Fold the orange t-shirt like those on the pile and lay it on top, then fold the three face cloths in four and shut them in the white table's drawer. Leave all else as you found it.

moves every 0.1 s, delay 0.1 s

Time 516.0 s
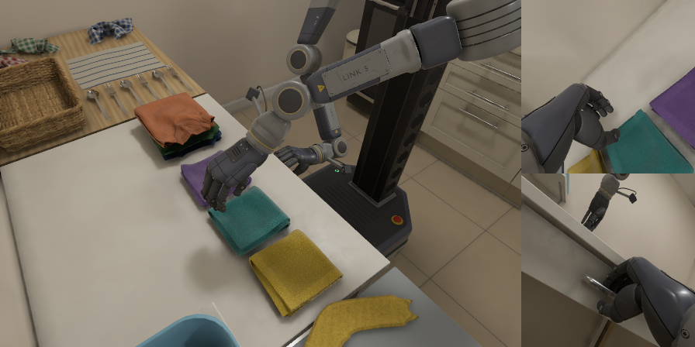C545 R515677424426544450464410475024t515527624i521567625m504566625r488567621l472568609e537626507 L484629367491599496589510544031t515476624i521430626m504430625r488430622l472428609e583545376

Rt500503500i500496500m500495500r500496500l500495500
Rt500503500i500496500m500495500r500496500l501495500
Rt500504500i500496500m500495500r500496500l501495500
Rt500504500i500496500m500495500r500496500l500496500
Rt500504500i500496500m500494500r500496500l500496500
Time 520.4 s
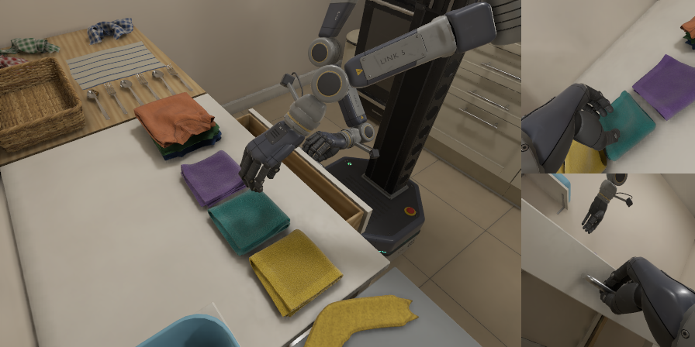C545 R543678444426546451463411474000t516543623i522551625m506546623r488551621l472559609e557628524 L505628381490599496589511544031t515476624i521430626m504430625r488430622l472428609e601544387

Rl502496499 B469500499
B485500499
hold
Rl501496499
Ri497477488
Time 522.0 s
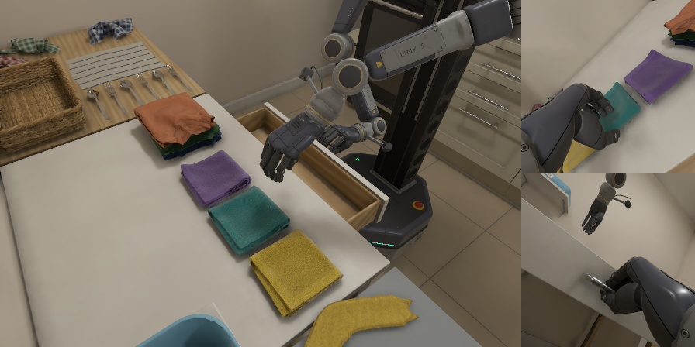C545 R553678451426545450463411474000t515544623i520551625m504545623r488549621l473558609e569628533 L513629387491599496589510543031t515476624i521430626m504430625r488430622l472428609e612545395

R510498508
R510499508t503521490i499486494r500499500l500497499
R509499508i502486494
R510499508500501499500t503522490
R510499508
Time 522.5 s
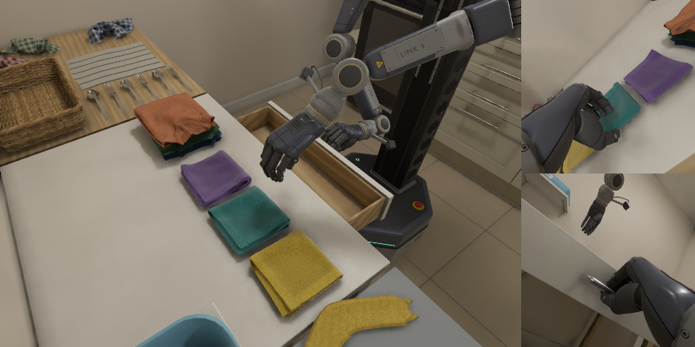C545 R556678453426546451462411474000t515543623i519551626m505545624r487549621l473558609e570629534 L513629387491599496589510543031t515476624i521430626m504430625r488430622l472428609e612545395

R510499508t503521491l499497499
R510499508i500487495
R511499508500501499500
R511499508
R511499508i497487494
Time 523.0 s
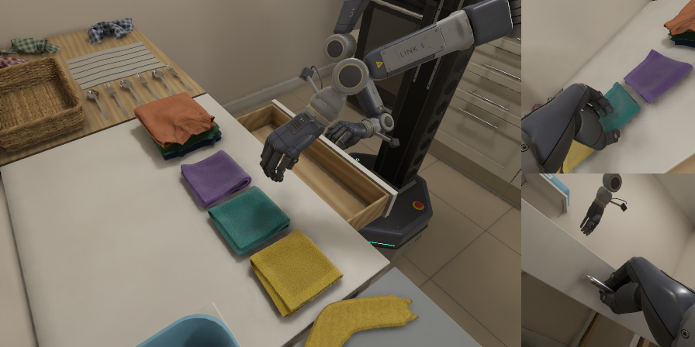C545 R560678456426547452461411474000t516543623i523551626m505545624r487549622l472558609e572629535 L513629387491599496589510543031t515476624i521430626m504430625r488430622l472428609e612545395

R511499508l500497499
R511499508
R511499508500501500500i499488495m500498499
R511499508
R510499508500501499500l501497499
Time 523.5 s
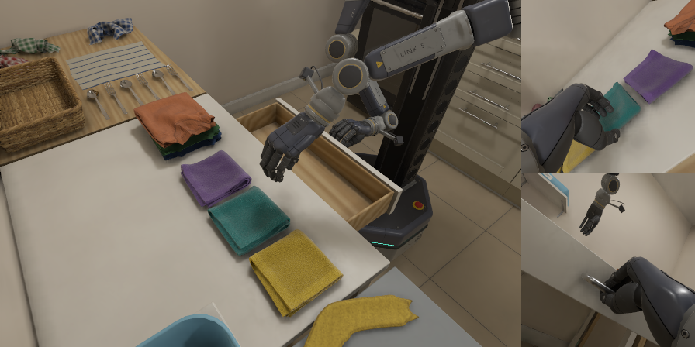C545 R564678458426547452461412474000t516542623i521551625m505545623r487549622l472558609e573630536 L513629387491599496589510543031t515476624i521430626m504430625r488430622l472428609e612545395

R510499507
R511499507t502521490
R511498508
R511498508r501498499
R511498507500501499500
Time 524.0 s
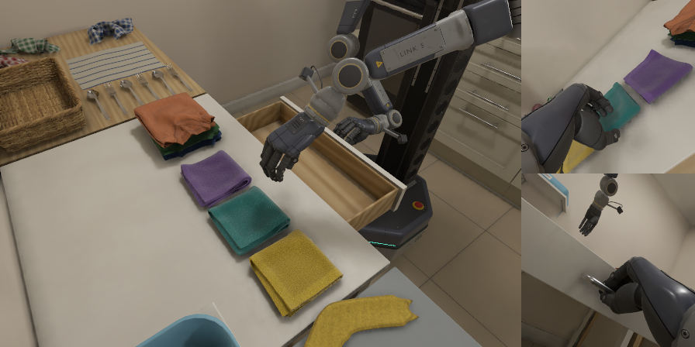C545 R568678461425547453460412474000t516543623i523551626m505545624r487549622l472558609e575630536 L513629387491599496589510543031t515476624i521430626m504430625r488430622l472428609e612545395

R511498507
R511498507
R511498507
R513498509t502520491r500497498l500499500
R515498510
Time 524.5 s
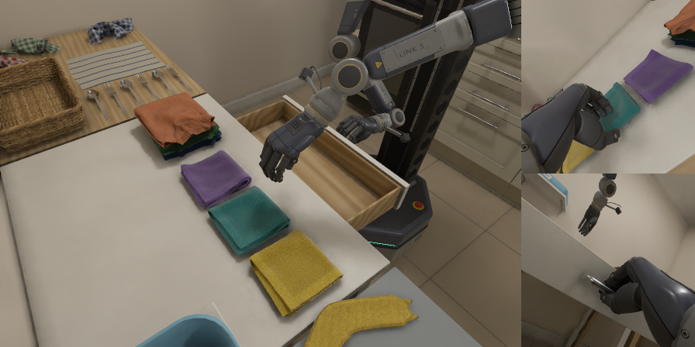C545 R570678462425548454460412475000t516543623i523551626m505545624r488550622l472559609e576630536 L512629387491599496589510543031t515476624i521430626m504430625r488430622l472428609e612545395

R517498511500501499500m500497498
R518498512
R520497514
R521497515
R522497516
